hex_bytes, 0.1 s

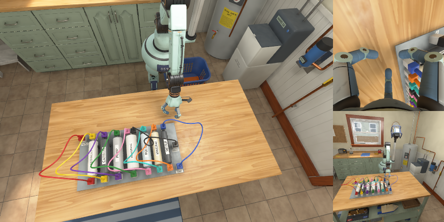R 82 884 414, 3 94 -35, -56 -27 -78, 51, tips 0 -33 134, 29 16 134, -30 17 135. Base. Camera 937, 4 90 44, 100 -4 0

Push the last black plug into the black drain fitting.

7F98077F97E77F97F9A4A800800800800800800800800800800800800
